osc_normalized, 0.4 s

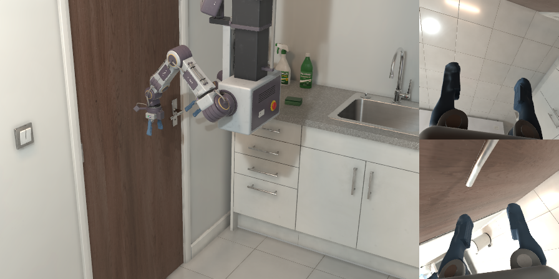R 449 -222 1062, 63 34 -70, -33 -70 -63, 46. L 403 156 1104, 0 0 -100, 0 -100 0, 72. Base. Camera -1163 2250 2184, 48 -78 -40, -85 -52 0

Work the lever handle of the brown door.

[0.110, 0.035, -0.128, 0.374, -0.382, -0.381, -0.28, 0.000, 0.000, 0.000, 0.000, 0.000, 0.000, -1.00, 0.000, 0.000, 0.000]
